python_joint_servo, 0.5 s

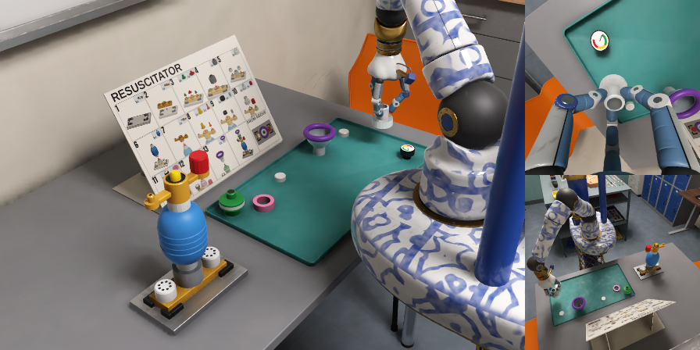R joints 26 44 -26 98 26 44 -99, 405 -349 115, 0 -1 -100, 82 57 0, 23, tips 0 -17 146, 19 11 146, -17 9 146. Torso joints 521. Base. Camera -248 896 833, 54 -64 -55, -78 -63 -3
arm.servo_j([0.458, 0.760, -0.457, 1.705, 0.446, 0.775, -1.731])
arm.gripper.move(0.023)
arm.move_thumb(0.000, -0.017, 0.146)
arm.move_index(0.019, 0.011, 0.146)
arm.move_middle(-0.017, 0.009, 0.146)
torso.move(0.521)
base.move(0.000, 0.000, 0.000)

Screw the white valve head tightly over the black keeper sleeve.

arm.servo_j([0.330, 0.445, -0.405, 1.868, 0.216, 0.868, -1.969])
arm.gripper.move(0.008)
arm.move_thumb(0.000, 0.003, 0.135)
arm.move_index(-0.009, -0.005, 0.127)
arm.move_middle(0.012, -0.004, 0.127)
